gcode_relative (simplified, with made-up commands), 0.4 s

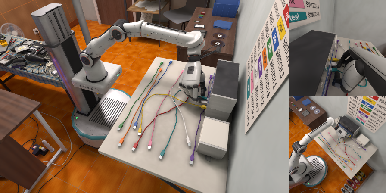R 854 -153 32, 43 -10 -90, -21 -98 1, 6, tips 24 47 154, 26 85 156, 9 64 89, -15 61 79, -32 60 73. Base. Camera 835 -800 698, -29 62 -73, 93 37 -5

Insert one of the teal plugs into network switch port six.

G91 G1 X-8.5 Y-1.4 Z-4.4 A-0.3 B-1.1 C0.1 S6.5
M100 (ring) -1.0 -0.1 0.0
